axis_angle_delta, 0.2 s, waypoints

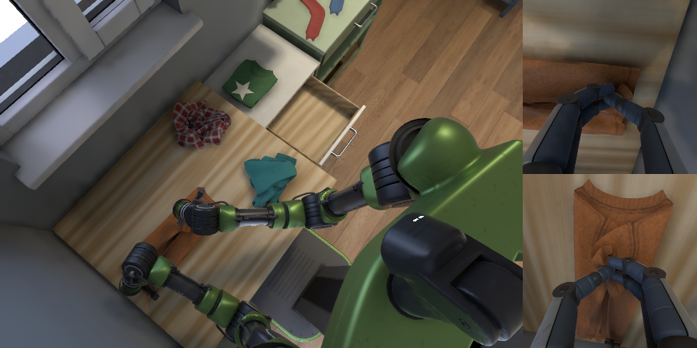R 483 94 813, 10 1 -100, -98 -18 -10, 0, tips 0 -3 141, 12 6 144, -12 6 144. L 460 340 795, 0 0 -100, 3 100 0, 0, tips 0 0 140, 12 -3 144, -12 -2 144. Base. Camera 210 106 1918, 15 -24 -96, -79 -61 3

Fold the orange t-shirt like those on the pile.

right position: 0.5 0.0 -1.4; rotation: 0.00 -0.28 0.96 1.6; thumb: 0.0 1.5 -0.8; index: 0.0 -1.3 -0.6; middle: 0.0 -1.5 -0.7
left position: 0.3 0.0 -0.8; rotation: 0.16 -0.95 -0.28 0.1; thumb: 0.0 -1.4 -0.8; index: 0.0 1.2 -0.6; middle: 0.0 1.4 -0.7
base: 0.0 0.0 0.0
